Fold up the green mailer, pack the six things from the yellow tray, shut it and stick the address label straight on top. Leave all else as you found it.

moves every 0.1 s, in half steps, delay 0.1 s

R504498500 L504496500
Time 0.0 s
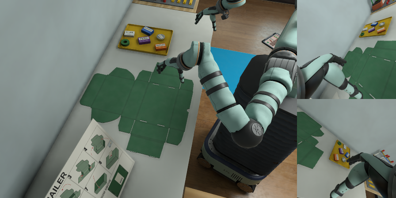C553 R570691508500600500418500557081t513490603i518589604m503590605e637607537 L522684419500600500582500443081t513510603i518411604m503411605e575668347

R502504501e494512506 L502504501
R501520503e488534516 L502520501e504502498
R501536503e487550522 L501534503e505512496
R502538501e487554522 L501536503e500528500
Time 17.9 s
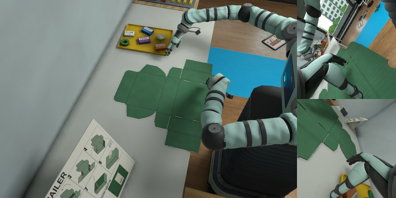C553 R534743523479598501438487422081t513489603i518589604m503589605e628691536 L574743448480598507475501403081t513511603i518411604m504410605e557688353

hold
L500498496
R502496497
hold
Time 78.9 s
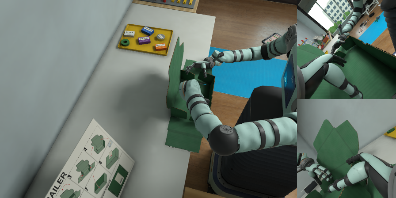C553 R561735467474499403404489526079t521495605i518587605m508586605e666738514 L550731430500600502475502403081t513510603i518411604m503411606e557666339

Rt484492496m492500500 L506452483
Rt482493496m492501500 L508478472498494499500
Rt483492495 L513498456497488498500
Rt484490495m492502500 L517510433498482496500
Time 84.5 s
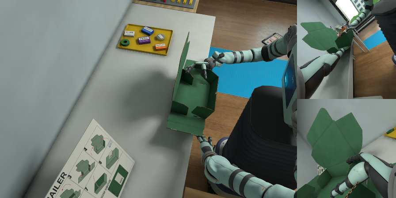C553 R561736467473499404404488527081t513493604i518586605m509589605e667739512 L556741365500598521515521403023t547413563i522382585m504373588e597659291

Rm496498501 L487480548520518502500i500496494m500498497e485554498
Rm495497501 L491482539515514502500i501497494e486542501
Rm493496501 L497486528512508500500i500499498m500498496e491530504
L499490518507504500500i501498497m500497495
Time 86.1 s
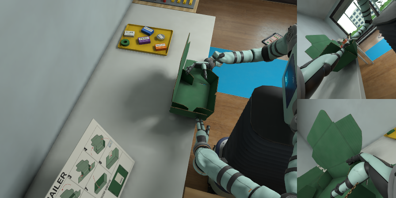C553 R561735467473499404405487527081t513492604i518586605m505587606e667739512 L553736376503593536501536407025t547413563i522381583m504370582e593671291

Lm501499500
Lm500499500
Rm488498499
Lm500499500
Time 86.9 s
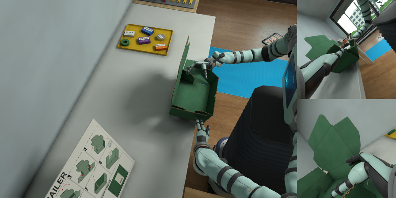C553 R561735467474499404405486526081t513492604i518586605m503586605e667739512 L553736376503593536501536407024t547413563i522381583m504371585e593671291

Lt519533520i497515513m500510509
Lt509558534i497519514m500520513
Rm489501499 Lt477576537i497518512m500528514
Lt451572524i498515508m500522509
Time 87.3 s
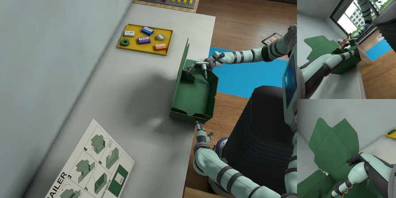C553 R561735467474499404404486526081t513492604i518586605m503586605e667739512 L553736376503593536501536407044t564449586i519399599m503386598e593671291

Lt458547510i499509504m500516505
Rm489502499 L501498503t472524499m500514502
Lt488510498m501512502
Lt493505498m501509501
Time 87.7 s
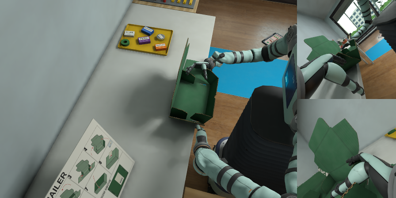C553 R561735467474499404404486526081t513492604i518586605m503586606e667739512 L553736376503593536501536407081t516508604i518411604m503412605e593671291

L501496505502500501500t497496500i500506501
L502496513512494503500t499495501m500500499e520536486
Rm489502499 L503494518523490505500t500483503i500510503m500503500e537568478
Rm489502498 L503492518530488504500t501472501i499517502m500508500e542578481
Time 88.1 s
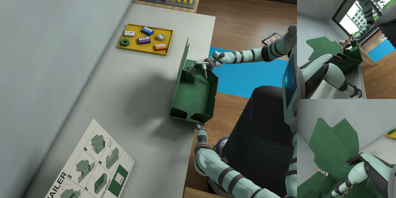C553 R561735467474499404404486526081t513492604i518586605m503587606e667740512 L554736378501591542503542409077t513505604i518416605m504416605e594675290

L502490520532486505500t499500500i500501500m500502500e543580486
Rm489502498 L502490527530488504500t500509498e538582495
L501488538527492505500m500496499e526582507
L496484549521496504500t500507499m500496499e507574519
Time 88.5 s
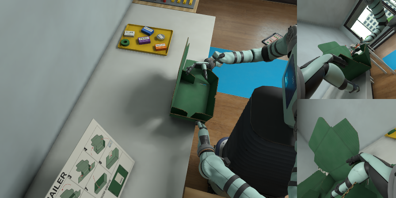C553 R561735467474499404404486526081t513492604i518586605m503587605e667740512 L554734383494579561509562422066t513499605i518420606m504420606e603692288

L493486559515502502500e490566529
L492490563511504502500i500497499m500499500e481562535
L494494564509504501500m500501500e482560541
L498500562509502501500i500497499e486558543
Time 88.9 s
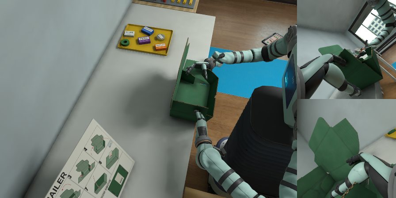C553 R561735467474499404404486526081t513492604i518586605m503587605e667740512 L553731396493571570507570429072t513503605i518420606m504417605e602707293

L500504558506502501500i500497499e485548540
L500508554504500500500e482534534
Rm490502500 L499510548503500499500i500496499
Rm490501500 L498512541
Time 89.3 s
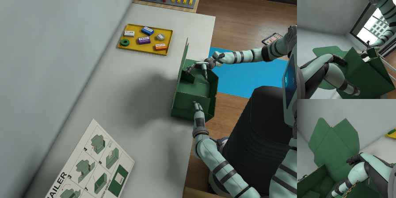C553 R561735467474499404404486526081t513492604i518586605m503589605e667740512 L553732408494567574505574433073t512503605i518417605m504418605e598717302

Rm490500500 L501512533500500500500i500499500
L502506520
Li500502501m500499501
Rm491499499
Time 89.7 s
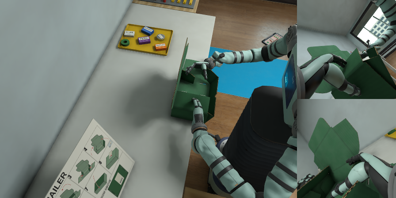C553 R561735467474499404404486526081t513492604i518586605m503589606e667740512 L553734413494567574505575434074t512503605i517416605m503418605e596720306

Li501502501
R500510504496500491500m491498499
R500502504493498481500 Li501502501
R497494505492496471500
R497492505491496469500 Li500503500
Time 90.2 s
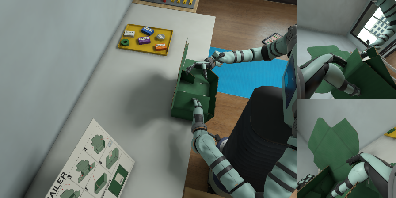C553 R561734467475499403404493525081t513492604i518586605m503587605e666735518 L553734413494567574505575434074t512503605i518416605m504417605e596720306

R497490505491496469500
R498488503492496471500m492501499 Li500503500
R501488503493498477500m493502499
R501490503495500481500 Lm500501500
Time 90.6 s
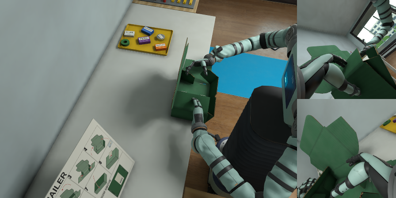C553 R560731467477499403403512523081t513492604i518586605m500586605e662724529 L552734413494567574506575434073t512503605i518417605m504417605e596720306

R499492502496500484500
hold
R502498501m497502500 Li500503501
hold
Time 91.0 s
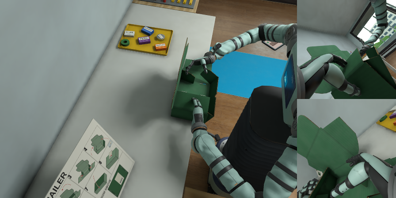C553 R560729467476498403405519523081t513492604i518586605m498587605e660719533 L552734413494567574505575434073t512503605i518417605m504417605e596720306

Rm499502500
R503500499501498498500t500497499i500503499m499503500
R504500500505496503500t500492496i500509496m500510496 Li500503500
R508498502509492508500t500487493i500514492m500515491
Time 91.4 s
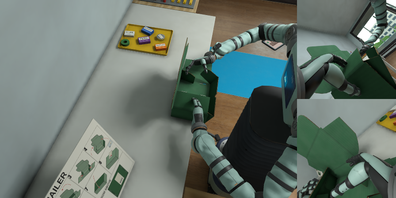C553 R560729467476499403405520523081t513492604i518587605m498589605e660719533 L552734413494567574505574434073t512503605i518417605m504418605e596720306

R509496501511490509500t500484491i500517490m501519487
R508496498510490506500t498484489i500517489m501523480e495492504 Li499503501
R507496497510492503500t500489491i500514489m502518482
R508498498510492503500i500509491m502513486
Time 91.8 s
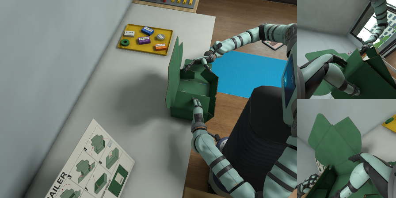C553 R562729467483505402402513518081t512475595i518601598m500608593e660719533 L552734413494567574505574433073t512503605i518418605m504418605e596720306

R509500496510490503500m503501499
R508500498509490501500t500499498m502494507 Li500504500
R508500498509492501500t500499499m502492509
R508500498510492503500
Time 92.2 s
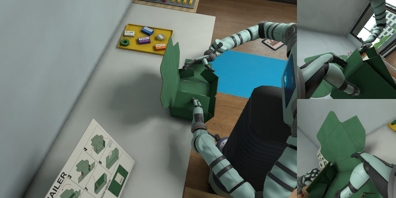C553 R564730467490512401401510511081t513469589i518610590m503615586e659716535 L552734413494567574505574433073t512503605i518418605m504418605e596720306

R509500496507492504500m500497503
R509500496505492503500
R507502497504494505500
R505504499502496508500
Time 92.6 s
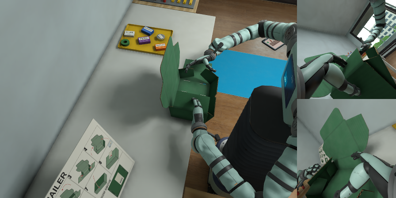C553 R565730466495517402400507507081t513469589i518610589m503611590e659715535 L552734413494567574505574433073t512503605i518418605m504418605e596720306

R507508500499498509500 Li500503501
R508510498500500507500
R508512495500502507500
R508512495500504507500
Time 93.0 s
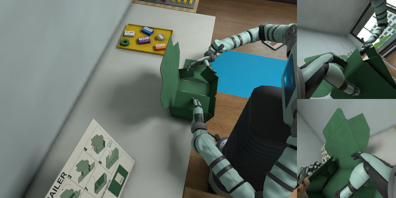C553 R567733466495518402400500505081t513469589i518610589m503611590e661721531 L552734413494567574505574433073t512503605i518418605m504418605e596720306

R507512497500504504500
R505512496499502502500
Rm498500501
hold
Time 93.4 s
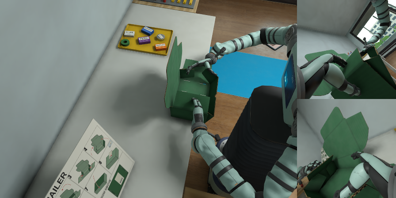C553 R568735465492518402400496507081t513469589i518610589m506611590e663723530 L553734413494567574506574433073t512503605i518418605m504418605e596720306

R500502500498500499500m496500501
hold
Rm495499500
R500498500t500503503i500497503m496495503
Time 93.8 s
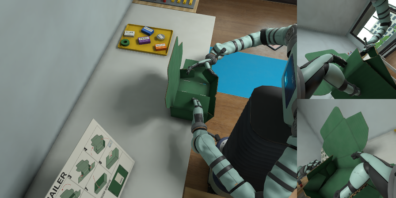C553 R568735465492518402400495508081t513469589i518610589m506611591e663724529 L553734413494567574506574433073t512503605i518418605m504418605e596720306

R500486500t500508507i500491507m497490507
R502474501t500511509i500488509m498488509
R501464505t500510507i500488508m499489508
R502462515498502499500i500490506m500495503
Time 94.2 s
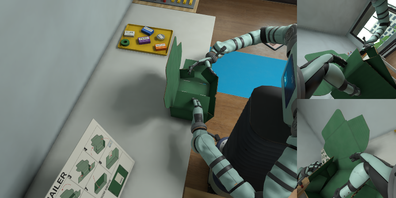C553 R567731466492518402400496508081t513478597i518599598m503600599e663721532 L552734413494567574506574433073t512503605i518418605m504418605e596720306

R505474538499510497500t500504502i500496503m500495503
R506490560499518497500t500504502i500497502
R505496576498522496500t500507503i500497501m500497501 Li499504501
R504506578498520496500t500517505i500484505m500490503e537490504
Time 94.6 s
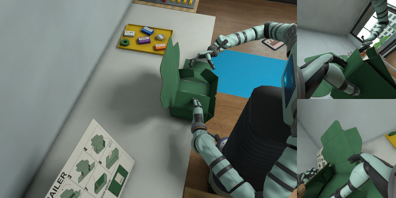C553 R568728478481517403402499519081t513484600i518594601m503595602e670717534 L552734413494567574506574433073t512503605i518418605m504418605e596720306

R502532555499514497500t500497499i500500501m500499501e522514490
R497554524500508500500t500502501i500498501m500498501e508538475
R492548490t500493498i500507497m500504499e494538475
R489530468e484524483
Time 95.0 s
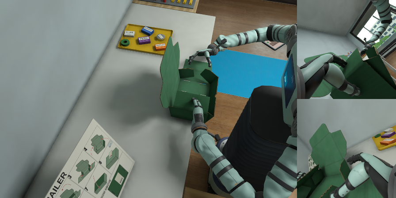C553 R567737485474517405403500526081t513488602i518590603m503592603e672722531 L552734413494567574506574433073t512503605i517418606m504418605e596720306

R488512458e479512492
R489502453m500501500e476504497
R490500452i500501500e474500501
R489498453e473498502 Li500503501
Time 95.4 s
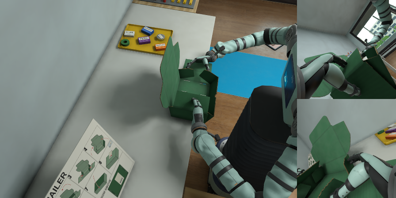C553 R564739476474517405403500526081t513485601i518593601m503594603e669723530 L552734413494567574505574433073t512503605i517418606m504418605e596720306

R491498457e472498504
R492498463e475496503
R496498479e483496501
R501496498e497500501 Li500504500
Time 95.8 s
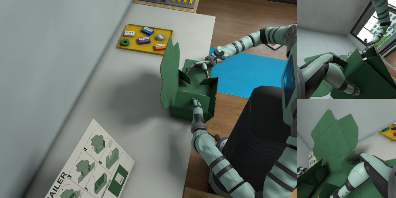C553 R562739468474517405403500526081t513485601i518594602m503594603e663723530 L552734413494567574506574433073t512503605i518418606m504418605e596720306

R508494526e514502499
R511488547e524502498
R508466549495500501500e521498501
R499448539486500503500e510496503
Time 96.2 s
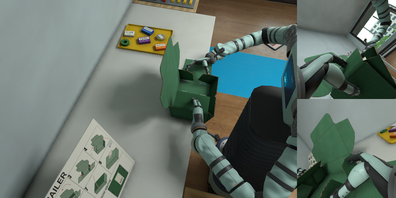C553 R563737474474517405403500526081t513485601i518594602m503594603e666723530 L552734413494567574506574433073t512503605i518418605m503418605e596720306

R495444523486500503500e501496503
R494454510489500503500e495498501
R496474502493500503500
hold
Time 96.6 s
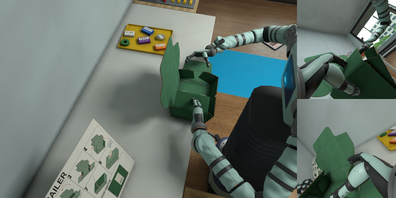C553 R562727479474508404403500526081t513485601i518594602m503594603e667721531 L552734413494567574506574433073t512503605i518418605m503418605e596720306

R501496498
hold
R502496497t500496498i500504498m500504498
R507498485495498501500t500491495i500509494m500509494
R509500473489496503500t500487492i500514490m500513491
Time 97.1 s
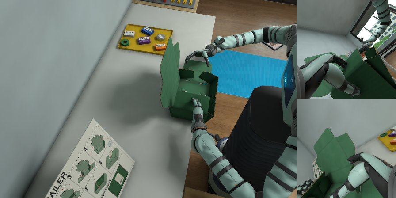C553 R562726478474507404403500526081t513483600i518595601m503596602e667723530 L552734413494567574506574433073t512503605i518418605m503418605e596720306

R503500464492498502500t498488490i500513490m500513490
R498502461497500498500t500492493
R496506465499500495500
R498508473499498495500t501498498
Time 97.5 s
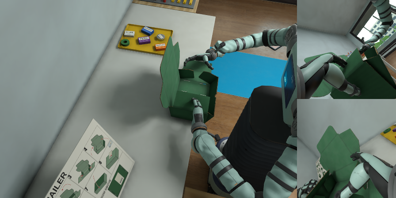C553 R562727471475501403403501525081t512471591i518609591m503609592e666725528 L552734413494567574506574433073t512503605i518418605m503418605e596720306

R500506484498498492500
R502506492499500490500
R506506494498500492500t500500499
R508504495499500495500
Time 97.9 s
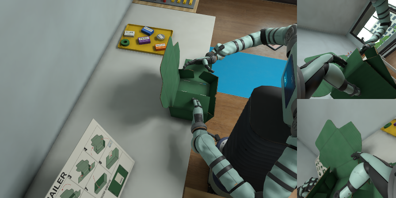C553 R562729467476502403403507524081t513469589i518610590m503610591e663723530 L552734413494567574506574433073t512503605i518418605m503418605e596720306

R509504496500500496500
R512504496499498497500
R515506495500498500500
R515508495501498503500 Li501503501
